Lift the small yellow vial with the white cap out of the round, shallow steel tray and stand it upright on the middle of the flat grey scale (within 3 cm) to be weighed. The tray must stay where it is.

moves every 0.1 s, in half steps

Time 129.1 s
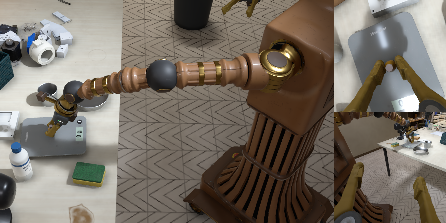C549 R576772614443521420429536560100e645693645 L415820501455589501502500600020e510737484

hold
hold
L510496497
L510500497
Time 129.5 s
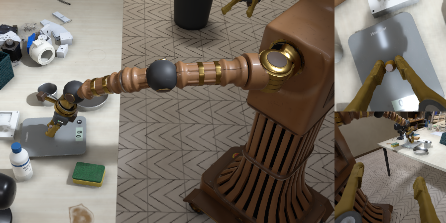C549 R577772614443521420429536560100e645693645 L415820501455589501502500600020e510737484

L510504497
L510506497
L510506497
L510502497
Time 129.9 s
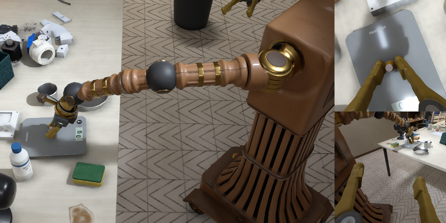C549 R576772614443521420429536560100e645693645 L415823501455589501502500600020e509739485

L510500497
hold
hold
hold
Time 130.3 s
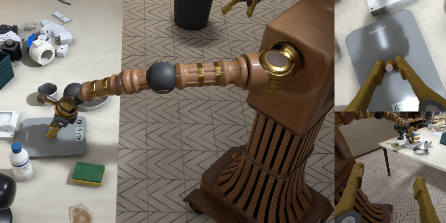C549 R577772614443521420429536560100e645693645 L415823501455589501502499600020e509740485

L510494497
hold
hold
hold
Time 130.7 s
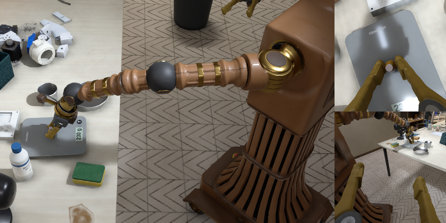C549 R577773614443521420429536560100e645693645 L415823501455589501502500600020e509740485

L512494498500500502539
hold
hold
hold
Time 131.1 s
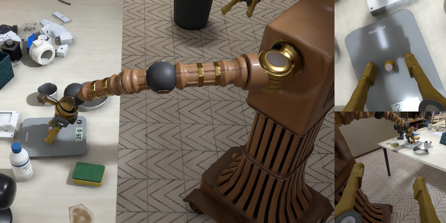C549 R577772614443521420429536560100e645693645 L415823501454589502502499600059e509739485

hold
L510486497
L510472497
L514450498
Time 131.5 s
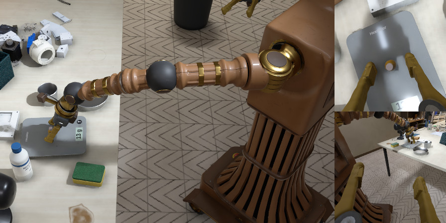C549 R576772614443521420429536560100e645693645 L415821501454589502502499600059e510738485

L521426497
L529408496
L537400495
L543404494498500500500
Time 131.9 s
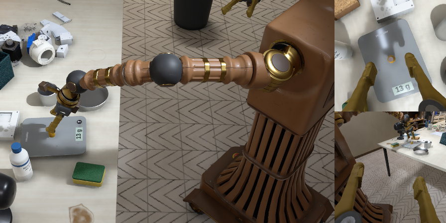C549 R576772614443521420429536560100e645693645 L419807501454589502503499600059e512726478

L545416496
L541436496
L535454495
L525472494
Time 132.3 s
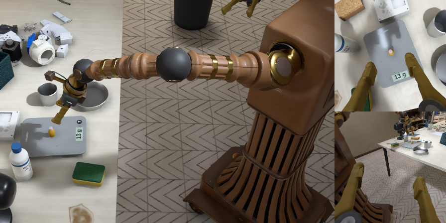C549 R577772614443521420429536560100e645693645 L424797501454589501503500600059e516716472

L517484494
hold
hold
hold
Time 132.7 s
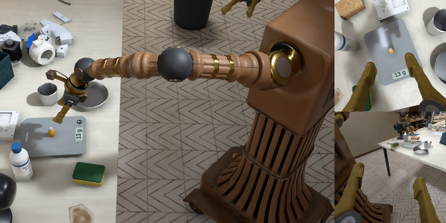C549 R576772614443521420429536560100e645693645 L425796500454589501503500600059e517714471

hold
hold
hold
hold
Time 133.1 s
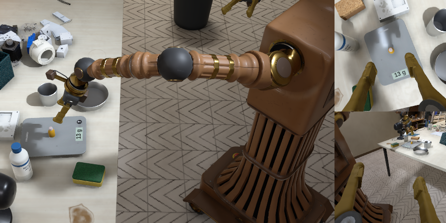C549 R577772614443521420429536560100e645693645 L425796501454589501503500600059e517714471

hold
hold
hold
hold
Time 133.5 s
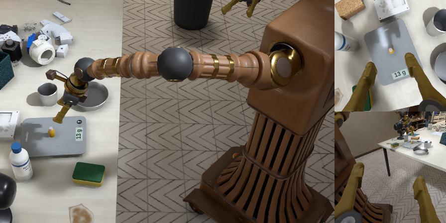C549 R577772614443521420429536560100e645693645 L425796501454589501503500600059e517714471

hold
hold
hold
hold
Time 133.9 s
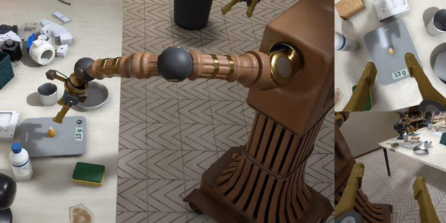C549 R577772614443521420429536560100e645693645 L425796501454589501503500600059e517714471

hold
hold
hold
hold
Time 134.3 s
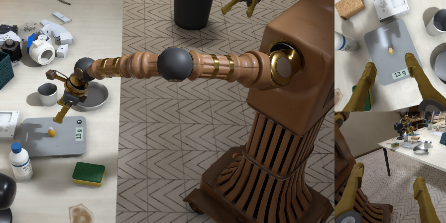C549 R577772614443521420429536560100e645693645 L425796501454589501503500600059e517714471

hold
hold
hold
hold
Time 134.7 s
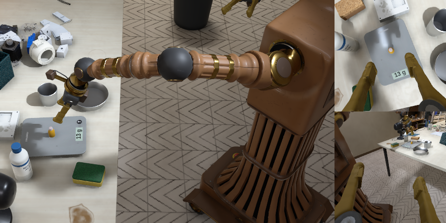C549 R577772614443521420429536560100e645693645 L425796501454589501503500600059e517714471

done
